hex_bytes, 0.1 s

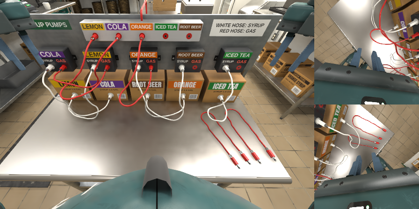R 333 165 311, 1 100 0, 71 -1 -70, 30. L -332 162 312, 0 100 0, 71 0 71, 30. Base. Head 0 46. Camera 520, 0 72 70, 100 0 0

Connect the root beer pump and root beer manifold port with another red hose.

800800800800800800B91800800800800800800B918007CB800800800
